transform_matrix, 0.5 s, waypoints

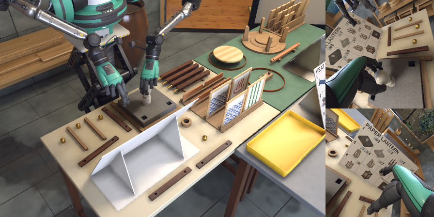R 454 -208 236, 0 0 -100, 100 0 0, 96, tips 15 -12 123, 24 105 124, 6 106 125, -10 40 66, -21 39 59. L 384 -8 123, -1 1 -100, -59 81 2, 38, tips 12 -23 126, 25 -77 125, 4 -75 125, -10 -41 66, -22 -39 60. Base. Camera 1241 -667 980, -55 49 -67, 66 75 1
right matrix: 0.001 1.000 0.000 0.454 1.000 -0.001 0.000 -0.208 0.000 0.000 -1.000 0.236; gripper: 0.096; thumb: 0.015 -0.012 0.123; index: 0.024 0.105 0.124; middle: 0.006 0.106 0.125; ring: -0.010 0.040 0.066; little: -0.021 0.039 0.059
left matrix: -0.805 -0.593 -0.010 0.384 -0.593 0.805 0.012 -0.008 0.001 0.016 -1.000 0.123; gripper: 0.038; thumb: 0.012 -0.023 0.126; index: 0.025 -0.077 0.125; middle: 0.004 -0.075 0.125; ring: -0.010 -0.041 0.066; little: -0.022 -0.039 0.060
base: 0.000 0.000 0.000

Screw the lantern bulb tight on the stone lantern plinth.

right matrix: 0.001 1.000 0.000 0.453 1.000 -0.001 0.000 -0.208 0.000 0.000 -1.000 0.236; index: 0.023 0.106 0.124
left matrix: -0.995 0.104 -0.008 0.386 0.104 0.995 0.005 -0.008 0.009 0.004 -1.000 0.123; gripper: 0.024; thumb: 0.014 -0.041 0.123; index: 0.024 -0.068 0.123; middle: 0.003 -0.066 0.122; ring: -0.010 -0.040 0.066; little: -0.021 -0.039 0.060
